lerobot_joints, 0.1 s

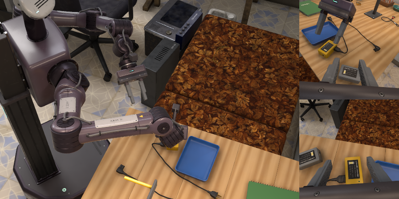R joints 52 126 -56 104 -59 56 -140, 327 -506 93, 39 51 -76, 79 -62 0, 71. L joints 72 -15 -61 90 -63 -12 -100, 276 -355 144, -18 -84 -52, -98 18 4, 39. Torso joints 519. Camera -206 -1194 1386, 33 52 -79, 84 -54 0
{"right_j1.pos": 51.7, "right_j2.pos": 126.1, "right_j3.pos": -56.4, "right_j4.pos": 103.7, "right_j5.pos": -59.2, "right_j6.pos": 56.0, "right_j7.pos": -139.6, "right_grip.pos": 65, "left_j1.pos": 72.3, "left_j2.pos": -15.5, "left_j3.pos": -61.1, "left_j4.pos": 90.3, "left_j5.pos": -62.8, "left_j6.pos": -12.3, "left_j7.pos": -99.9, "left_grip.pos": 35, "t1.pos": 519.3}

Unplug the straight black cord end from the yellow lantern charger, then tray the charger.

{"right_j1.pos": 52.4, "right_j2.pos": 124.2, "right_j3.pos": -59.4, "right_j4.pos": 104.0, "right_j5.pos": -56.9, "right_j6.pos": 53.5, "right_j7.pos": -139.1, "right_grip.pos": 65, "left_j1.pos": 72.4, "left_j2.pos": -15.6, "left_j3.pos": -61.2, "left_j4.pos": 90.2, "left_j5.pos": -62.7, "left_j6.pos": -12.4, "left_j7.pos": -99.9, "left_grip.pos": 35, "t1.pos": 519.2}
